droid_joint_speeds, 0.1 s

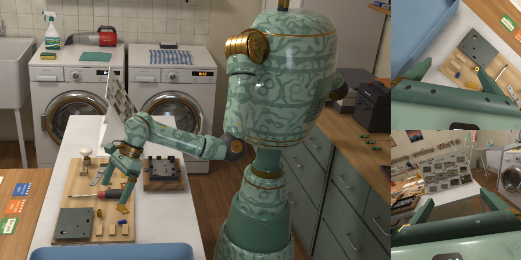R joints -34 22 8 116 -78 37 -103, 333 -237 196, 80 58 -14, 58 -81 -1, 110. L joints -17 25 53 103 53 -106 61, 195 668 165, 14 39 -91, 94 -35 -1, 110. Torso joints 488. Base. Camera -629 1517 910, 49 -76 -41, -82 -57 6

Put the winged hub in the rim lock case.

[-0.02, -0.01, 0.00, 0.03, -0.01, -0.01, 0.00, 0.00, -0.01, 0.00, 0.02, -0.01, 0.01, 0.02, -0.02, 0.00, 0.000, 0.036, -0.028, -0.31]
